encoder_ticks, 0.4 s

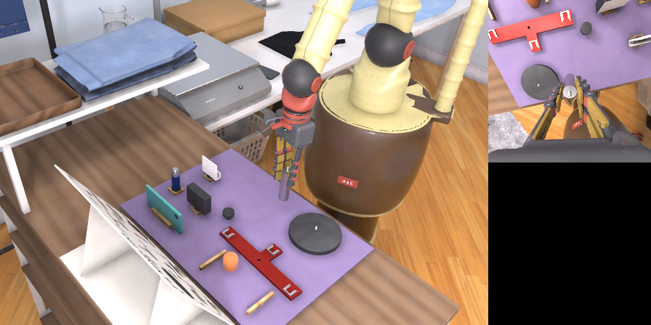R joints 17 0 35 112 -1 32 -162, 435 -122 961, -1 -1 -100, -56 -83 1, 25. Torso joints 255. Camera 1341 134 1741, -72 -30 -62, -42 91 5
2236,2051,2449,3327,2035,2413,209,25,255

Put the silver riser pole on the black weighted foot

2108,2065,2446,3310,2049,2421,158,16,255
